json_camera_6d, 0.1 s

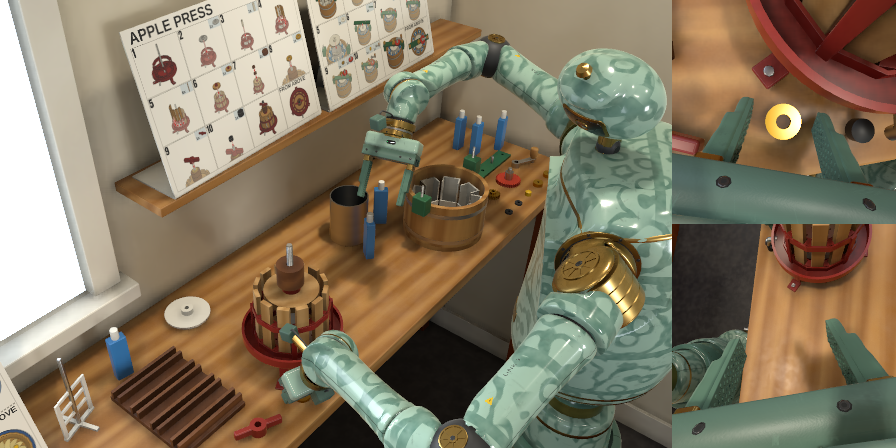R 91 -57 1436, -24 97 3, -92 -24 32, 72. L -64 310 1332, -26 44 86, 86 -30 42, 54. Base. Camera 1057, 1 -81 -59
{"right": {"position": [0.091, -0.057, 1.436], "rotation": [-0.313, -0.054, -0.948, -0.918, -0.237, 0.316], "gripper": 0.072}, "left": {"position": [-0.064, 0.310, 1.332], "rotation": [-0.447, -0.842, 0.300, 0.855, -0.305, 0.419], "gripper": 0.054}, "base": [0.000, 0.000, 0.000]}

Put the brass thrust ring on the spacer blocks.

{"right": {"position": [0.091, -0.057, 1.436], "rotation": [-0.312, -0.054, -0.948, -0.919, -0.238, 0.316], "gripper": 0.072}, "left": {"position": [-0.063, 0.311, 1.336], "rotation": [-0.447, -0.843, 0.299, 0.855, -0.304, 0.421], "gripper": 0.054}, "base": [0.000, 0.000, 0.000]}
